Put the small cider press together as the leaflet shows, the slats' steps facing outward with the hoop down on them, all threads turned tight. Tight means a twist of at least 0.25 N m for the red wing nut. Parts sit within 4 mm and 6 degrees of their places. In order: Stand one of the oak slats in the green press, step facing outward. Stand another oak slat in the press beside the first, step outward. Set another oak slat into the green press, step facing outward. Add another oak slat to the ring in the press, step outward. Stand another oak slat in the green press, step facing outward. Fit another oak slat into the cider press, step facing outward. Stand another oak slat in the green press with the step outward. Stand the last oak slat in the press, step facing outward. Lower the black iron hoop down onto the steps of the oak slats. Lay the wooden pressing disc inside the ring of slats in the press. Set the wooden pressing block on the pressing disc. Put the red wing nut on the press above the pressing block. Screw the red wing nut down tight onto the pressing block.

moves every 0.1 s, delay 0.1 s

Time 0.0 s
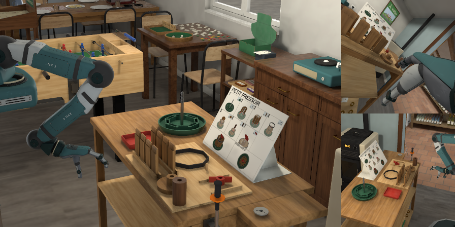C522 R422730692548588499588453490096t515488623i521606624m504606625e434634687

hold
R503494500500500501500
R507484501500499502500
R513471502499498503500
R518461503499498505500
R527457504499498506500
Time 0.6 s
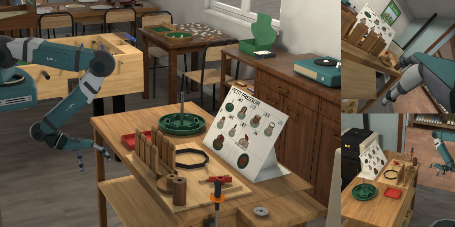C522 R426722693544590499589456492096t515488623i521606624m504606625e436625688

R536458504500498505500
R542459504499498505500
R544459504499498505500
R542456504499498505500
R537452504499498506500
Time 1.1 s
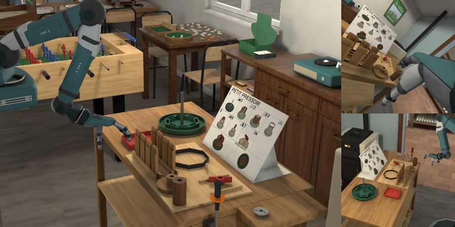C522 R446700695535594500593465497096t515488623i521606624m504606625e429581691

R531448505499498506500
R524445505499498507500
R516442505499498507500
R507440504499498507500
R501440504499498507500
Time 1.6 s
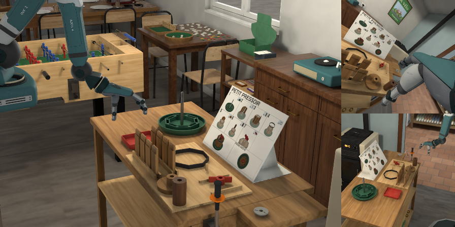C522 R459672697524597500597476501096t515488623i521606624m504606625e400545693

R499442504499498508500
R504447503499498507500
R512453503499498506500
R516463503499498505500
R514474502499499504500
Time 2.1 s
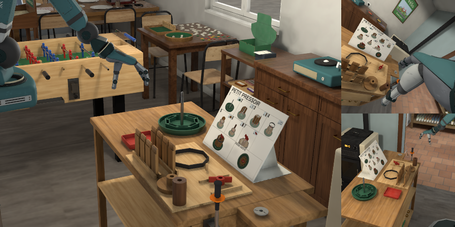C522 R461644699513599498599487505096t515488623i521606624m504606625e367532693

R508485501
R503493501500500501500
hold
hold
R500501500
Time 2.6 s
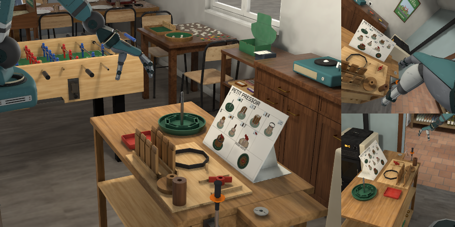C522 R464639699510599498599490505096t515488623i521606624m504606625e364531693

hold
B500500501
B500500505
B500500514
B500500525
R500500501 B500500535
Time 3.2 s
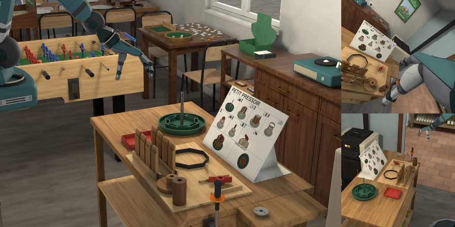C522 R463639701510599498599490507096t515488623i521606624m504606625e364531694

B500500544
B500500552
B500500559
B500500566
R499500501 B500500572
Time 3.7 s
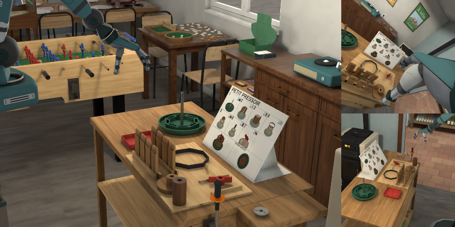C522 R459639722510599500597490523096t515488623i521606624m504606625e362531698

B500500577
B500500580
R500500500500500500500 B500500582
B500500583
B500500584
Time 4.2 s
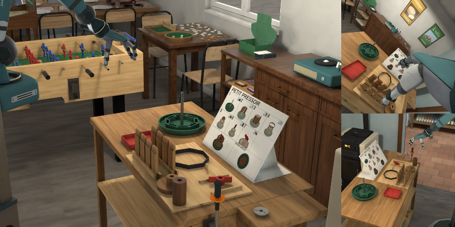C522 R442639757510599503585490552096t515488623i521606624m504606625e356531705

B500500583
B500500580
B500500577
B500500572
B500500566
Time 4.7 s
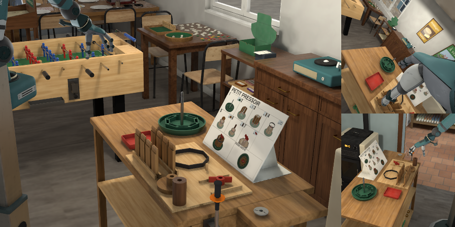C522 R419639782509599505568490573096t515488623i521606624m504606625e351531709

B500500559
B500500552
B500500543
R501500500 B500500534
B500500524
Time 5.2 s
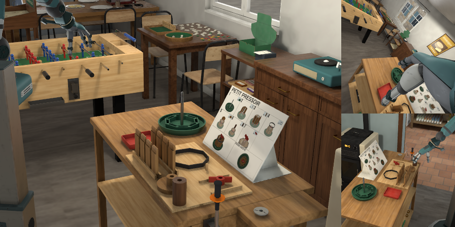C522 R398639797507599507552490585096t515488623i521606624m504606625e346531711

B500500515
R501500500 B501500505
B508500500
R500500500 B520500499
B534500500
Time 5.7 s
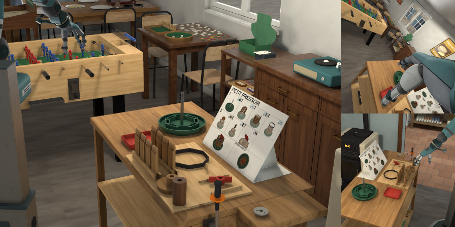C522 R393639800507599508548490587096t515488623i521606624m504606625e345531713

B545500500
B554500499
B561500500
B565500500
B566500500
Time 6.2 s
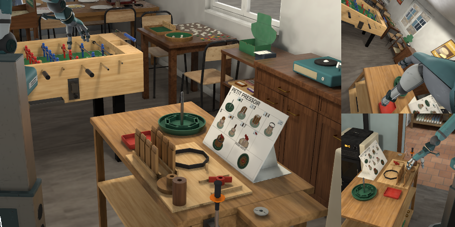C522 R394639825507599508548490587096t515488623i521606624m504606625e346531737

B564500500
B560500500
B553500500
B543500500
B531500500
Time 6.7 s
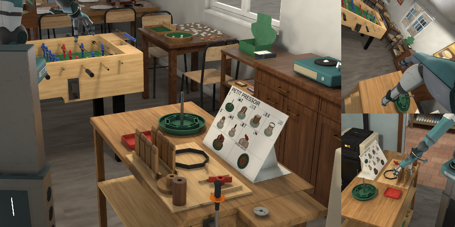C522 R395639860507599507548490587096t515488623i521606624m504606625e348531773

B518500500
B507500498
B502500493
B503500485
B505500475
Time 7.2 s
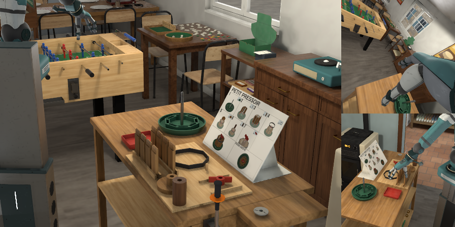C522 R397639866507599507548490587096t515488623i521606624m504606625e349531778

R501501502 B507500466
B509499457
B512499449
B513499442
R501500501500500500500 B515499436
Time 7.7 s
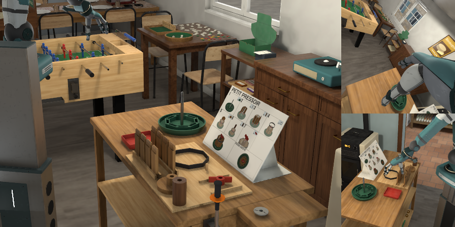C522 R412639861508599506559490580096t515488623i521606624m504606625e352531781

B516499431
B517499426
R501500499 B518499421
B519498418
B519498416
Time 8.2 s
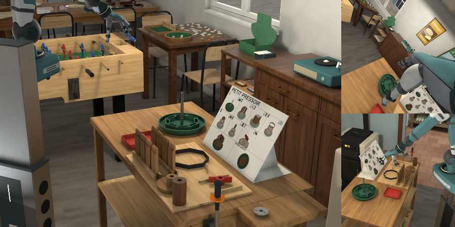C522 R439639848510599504578490562096t515488623i521606624m504606625e361531786

B519498416
B519498417
B519498418
B519498420
B518498423
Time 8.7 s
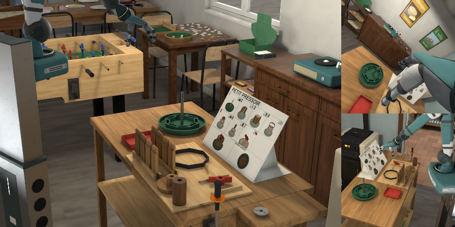C522 R466639824510599501593490535096t515488623i521606624m504606625e372531788

B516499428
B515499433
B514499439
R500500500 B513499445
B511499453
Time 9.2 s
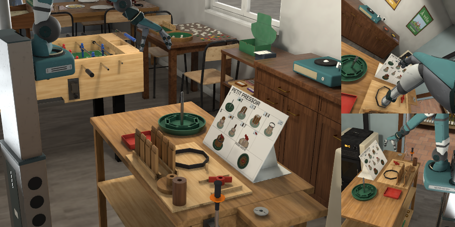C522 R481639798510599498599490510096t515488623i521606624m504606625e382531787

B509499460
B506499470
R499500500 B504499479
B502499488
R499500501
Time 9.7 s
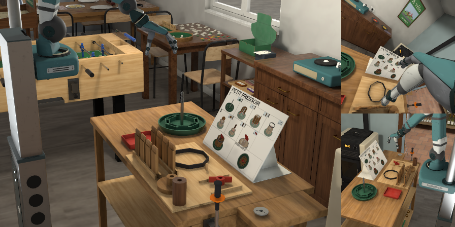C522 R487639783510599497599490497096t515488623i521606624m504606625e387531786

hold
hold
hold
hold
B500500500
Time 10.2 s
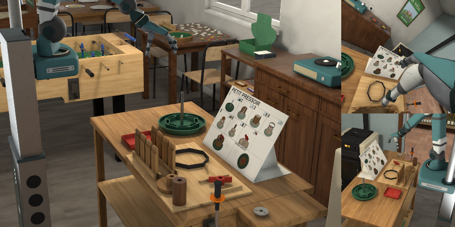C522 R487639783510599497599490496096t515488623i521606624m504606625e387531786

R500503500
R500508500e500508500
R500514500e499515500
R500519500e499520500
R500523500e502521500
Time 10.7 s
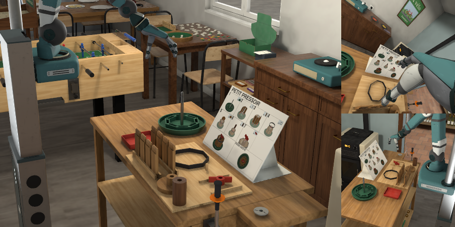C522 R487643783510599497599490496096t515488623i521606624m504606625e387534786

R500527500e504522500
R500525500e503522500
R500522500e501521500
R500519500e499521500
R500519500e499521500
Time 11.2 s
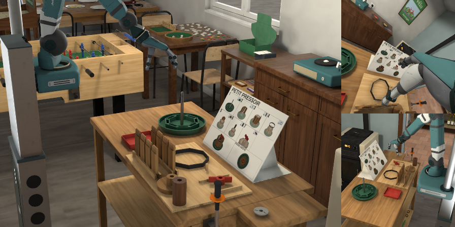C522 R487656783510599497599490496096t515488623i521606624m504606625e388545786

R500521500e500521500
R500520500e500521500
R500520500e500521500
R500520500e500521500
R500521500e500521500
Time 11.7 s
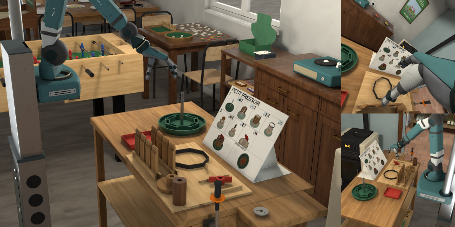C522 R487667783510599497599490496096t515488623i521606624m504606625e388556786

R500521500e500521500
R500521500e500521500
R500521500e500521500
R500520500e499521500
R500519500e499521500
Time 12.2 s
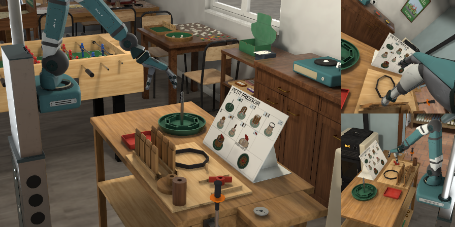C522 R487678783510599497599490496096t515488623i521606624m504606625e388567786

R500516500e497520500
R500511500e495517500
R500505500
hold
hold
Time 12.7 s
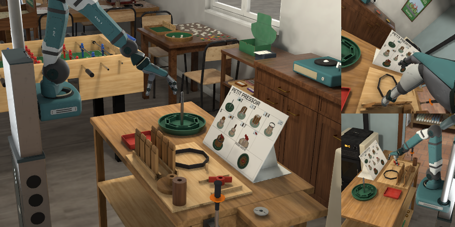C522 R487684783510599497599490496096t515488623i521606624m504606625e387576786

hold
R500501500
hold
Ri499500500m500495500
Ri497500500m500471496
Ri495500500m501446477
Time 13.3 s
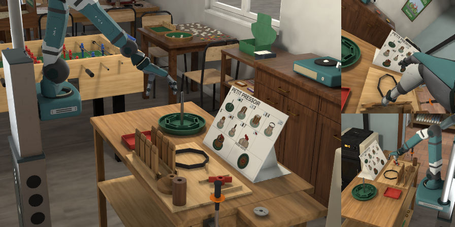C522 R487684783510599497599490496096t515488623i521606624m504604625e387576786

Ri495500500m502446460
Rm502466454
Rm501488469
hold
hold
